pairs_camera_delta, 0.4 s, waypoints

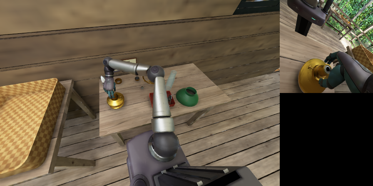R -210 3 750, 0 62 79, -5 78 -62, 57, tips 15 10 124, 23 83 126, 6 83 126, -10 40 66, -21 39 60. Base. Head -17 52. Camera 729, 0 -62 -79

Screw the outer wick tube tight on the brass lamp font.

position x=-1 y=+0 z=+0 rotation rx=+0.0 ry=+0.3 rz=+0.2 grip=-30 thumb thumb_x=+0 thumb_y=+15 thumb_z=+0 index index_x=+0 index_y=-17 index_z=+0 middle middle_x=+0 middle_y=-18 middle_z=+0 little little_x=+0 little_y=+0 little_z=+0 | head pan=+0.0 tilt=-0.1
